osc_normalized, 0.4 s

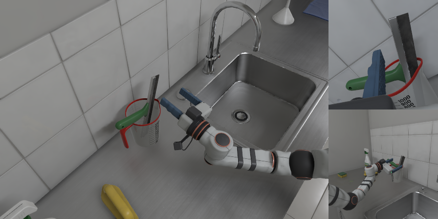R 606 -470 217, 67 -72 18, -64 -69 -35, 96. Camera 631 99 833, -2 -66 -75, -100 8 -4

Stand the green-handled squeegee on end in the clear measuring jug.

done
